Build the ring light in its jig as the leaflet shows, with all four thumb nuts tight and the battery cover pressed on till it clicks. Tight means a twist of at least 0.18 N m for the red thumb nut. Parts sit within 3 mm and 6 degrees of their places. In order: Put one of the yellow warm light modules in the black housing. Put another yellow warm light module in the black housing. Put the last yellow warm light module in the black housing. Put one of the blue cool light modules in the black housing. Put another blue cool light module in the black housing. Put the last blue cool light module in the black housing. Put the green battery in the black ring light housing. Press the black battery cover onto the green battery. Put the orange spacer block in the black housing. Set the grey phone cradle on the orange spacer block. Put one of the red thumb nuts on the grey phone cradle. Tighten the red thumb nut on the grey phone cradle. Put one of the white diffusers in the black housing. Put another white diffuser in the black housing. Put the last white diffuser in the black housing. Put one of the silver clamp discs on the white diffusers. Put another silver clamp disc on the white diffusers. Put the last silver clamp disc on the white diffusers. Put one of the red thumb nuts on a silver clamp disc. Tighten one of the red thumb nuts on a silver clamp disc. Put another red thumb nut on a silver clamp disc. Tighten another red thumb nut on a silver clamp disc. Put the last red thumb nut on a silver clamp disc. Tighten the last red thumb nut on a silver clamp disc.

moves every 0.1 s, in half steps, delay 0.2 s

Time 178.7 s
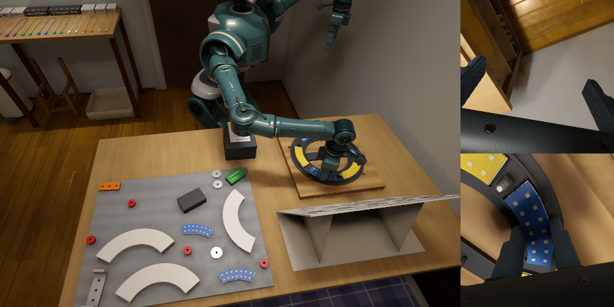C549 R584688390501600501464501407030e509635404 L608632527500600501544499590110e606590600

hold
hold
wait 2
R500494500
R500484500
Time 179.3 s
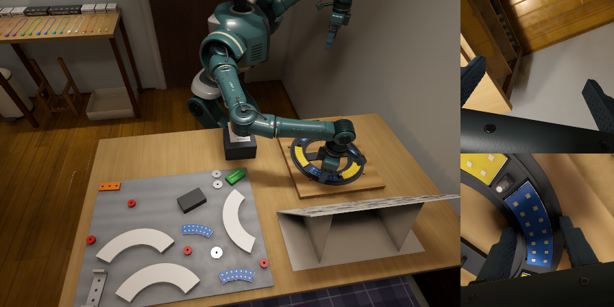C549 R584688390501600501464501407050e509636404 L608632527500600501544499590110e606590600

R500468500
R500448500
R497448498
R489464495
